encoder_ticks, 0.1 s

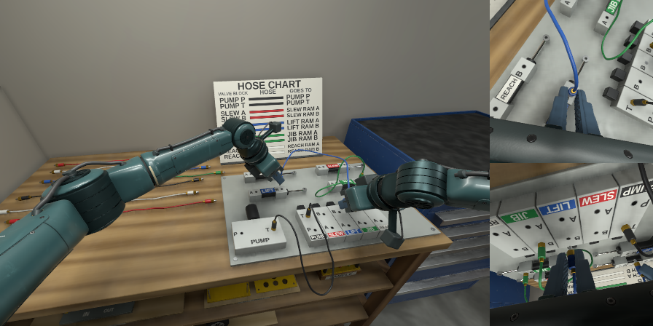R joints 108 65 -121 122 57 -51 60, 498 -256 963, 59 11 -80, -18 98 0, 11. L joints 78 6 -76 62 81 -60 -13, 600 -96 966, 25 -53 -81, -91 -42 0, 11. Torso joints 401. Base. Head 0 34. Camera 118 0 1347, 83 0 -56, 0 -100 0
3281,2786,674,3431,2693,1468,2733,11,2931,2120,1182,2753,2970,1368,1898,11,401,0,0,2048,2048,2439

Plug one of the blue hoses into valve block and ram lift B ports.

3260,2777,672,3416,2674,1484,2741,0,2922,2103,1179,2731,2964,1380,1891,0,401,0,0,2048,2048,2439
